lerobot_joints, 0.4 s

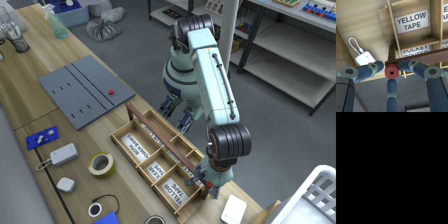R joints -56 47 54 -9 74 -168, 353 536 173, 0 0 -100, -69 -72 0, 34, tips 0 -25 147, 22 12 146, -22 12 146. Torso joints 199. Base. Camera 604 620 810, -41 -47 -78, -75 66 0
{"j1.pos": -56.0, "j2.pos": 47.1, "j3.pos": 53.5, "j4.pos": -8.8, "j5.pos": 73.9, "j6.pos": -168.0, "grip.pos": 24, "thumb_x.pos": 0.0, "thumb_y.pos": -25.3, "thumb_z.pos": 146.5, "index_x.pos": 21.6, "index_y.pos": 12.1, "index_z.pos": 146.3, "middle_x.pos": -21.8, "middle_y.pos": 12.2, "middle_z.pos": 146.5, "t1.pos": 198.7, "forward.pos": 0.0, "left.pos": 0.0, "turn_left.pos": 0.0}

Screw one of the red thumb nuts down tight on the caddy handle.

{"j1.pos": -56.0, "j2.pos": 47.2, "j3.pos": 53.8, "j4.pos": -8.8, "j5.pos": 73.5, "j6.pos": -165.4, "grip.pos": 17, "thumb_x.pos": 0.0, "thumb_y.pos": -20.3, "thumb_z.pos": 146.5, "index_x.pos": 17.6, "index_y.pos": 10.1, "index_z.pos": 146.3, "middle_x.pos": -17.8, "middle_y.pos": 10.2, "middle_z.pos": 146.5, "t1.pos": 198.7, "forward.pos": 0.0, "left.pos": 0.0, "turn_left.pos": 0.0}
